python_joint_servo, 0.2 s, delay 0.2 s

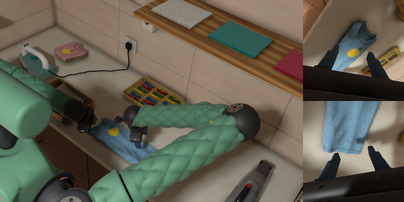R joints 111 26 -128 125 -111 58 -16, 637 -26 114, 30 3 -95, 82 50 27, 66. L joints 66 57 -87 142 39 -88 26, 557 188 103, 49 1 -87, 75 50 43, 66. Torso joints 784. Base. Camera -229 -648 1340, 61 41 -68, 62 -78 8
right.servo_j([1.936, 0.452, -2.227, 2.176, -1.930, 1.005, -0.281])
right.gripper.move(0.066)
left.servo_j([1.157, 1.000, -1.522, 2.487, 0.678, -1.537, 0.451])
left.gripper.move(0.066)
torso.move(0.784)
base.move(0.000, 0.000, 0.000)

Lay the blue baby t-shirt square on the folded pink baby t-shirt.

right.servo_j([1.935, 0.404, -2.207, 2.045, -1.651, 0.977, -0.726])
left.servo_j([1.133, 0.948, -1.453, 2.446, 0.786, -1.573, 0.660])
